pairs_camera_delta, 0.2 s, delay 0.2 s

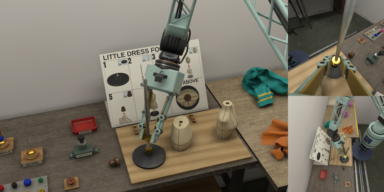R 18 136 1331, -26 97 3, -88 -25 40, 30. Camera 1009, -4 -81 -59

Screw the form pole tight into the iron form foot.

position x=+2 y=+0 z=-2 rotation rx=+0.7 ry=+13.5 rz=+9.4 grip=-30
